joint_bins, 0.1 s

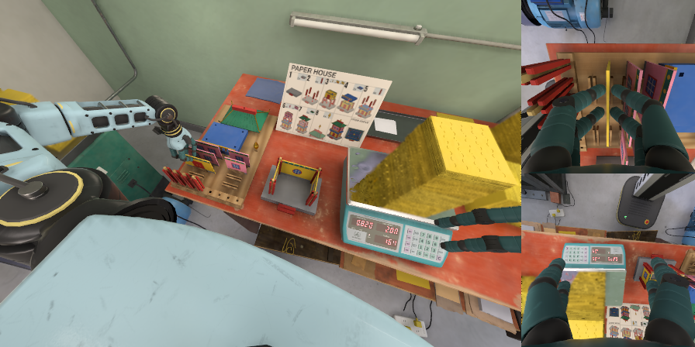R joints 148 83 -119 136 -64 105 133, 302 -281 1196, 0 0 -100, -21 98 0, 112, tips 19 -66 131, 19 66 131, -19 66 131, -19 -66 131. L joints 77 90 -104 103 -97 63 21, 363 469 911, 0 0 -100, 99 11 0, 6, tips 19 12 131, 19 -11 131, -19 -13 131, -19 10 131. Torso joints 797. Base. Head 25 60. Camera 113 29 1480, 45 21 -87, 43 -91 0

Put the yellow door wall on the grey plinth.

128 128 128 128 128 128 128 255 128 128 128 128 128 128 128 128 128 128 128 128 128 128 128 128 128 128 128 0 128 127 128 128 129 128 128 129 128 128 127 128 128 128 128 128 128 128
